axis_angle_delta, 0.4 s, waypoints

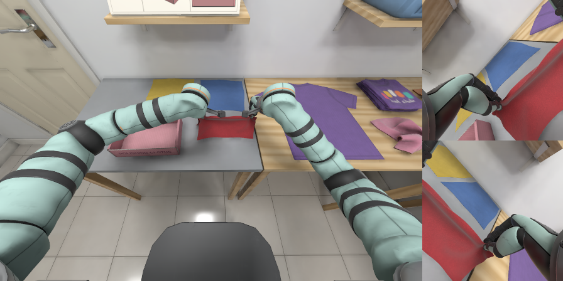R 576 -162 859, 8 0 -100, 100 0 8, 0, tips 12 31 104, 18 39 104, 4 37 105. L 576 34 858, 8 1 -100, -100 0 -8, 0, tips 12 -31 105, 18 -41 105, 4 -39 105. Base. Head 0 45. Camera 182 0 1280, 54 0 -84, 0 -100 0

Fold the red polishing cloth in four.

right position: 2.6 0.0 2.6; rotation: 0.02 -1.00 0.02 2.1; gripper: 0.0; thumb: 0.7 4.0 -2.7; index: -0.5 -2.7 -1.9; middle: 0.2 -1.3 -0.9
left position: 2.5 0.0 2.4; rotation: 0.03 -1.00 0.00 2.2; thumb: 0.7 -4.4 -2.9; index: -0.5 2.9 -1.9; middle: 0.1 1.5 -0.9
base: 0.0 0.0 0.0
